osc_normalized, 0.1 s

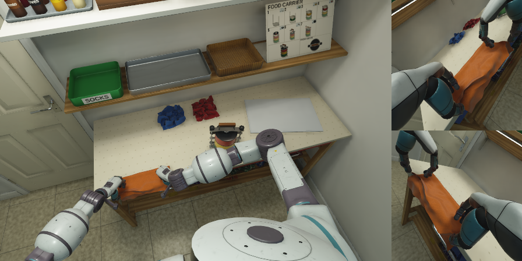R 601 164 836, 6 0 -100, 90 43 6, 41, tips 21 27 153, 30 89 155, 6 89 154. L 610 421 836, 6 0 -100, -90 43 -6, 41, tips 22 -27 153, 30 -89 155, 6 -89 155. Base. Camera 58 113 2036, 56 -14 -81, -27 -96 -2

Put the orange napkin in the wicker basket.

[0.018, 0.017, 0.041, 0.008, 0.002, 0.057, 0.30, 0.000, 0.000, 0.000, 0.000, 0.000, 0.000, 0.000, 0.000, 0.000, -0.019, -0.010, 0.038, -0.017, -0.025, 0.024, 0.29, 0.000, 0.000, 0.000, 0.000, 0.000, 0.000, 0.000, 0.000, 0.000, 0.000, 0.000, 0.000]
